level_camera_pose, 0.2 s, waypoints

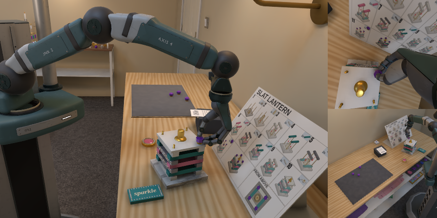R 143 387 709, -59 80 12, 78 60 -16, 11, tips 15 36 123, 21 62 125, 4 62 126. Base. Camera 545, 2 39 92, 100 -5 0
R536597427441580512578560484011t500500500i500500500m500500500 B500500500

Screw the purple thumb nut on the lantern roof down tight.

R535598427447580528571560462000t501504499i500499500m500495498
